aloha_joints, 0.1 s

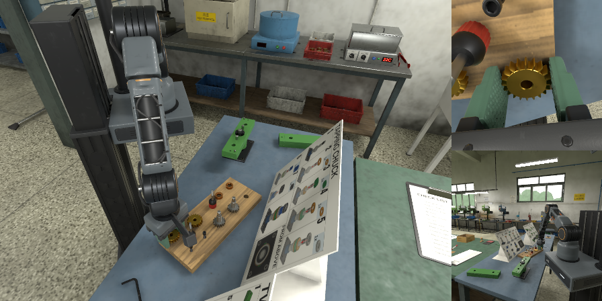R joints 91 53 95 0 32 -39, 48 -480 39, 0 0 -100, -80 -60 0, 43. Torso joints 587. Base. Camera 80 -898 645, 21 75 -63, 97 -26 1
[1.596, 0.918, 1.661, 0.003, 0.565, -0.675, 0.46, 0.587, 0.000, 0.000, 0.000]

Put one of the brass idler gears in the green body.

[1.596, 0.872, 1.677, 0.003, 0.595, -0.675, 0.35, 0.587, 0.000, 0.000, 0.000]
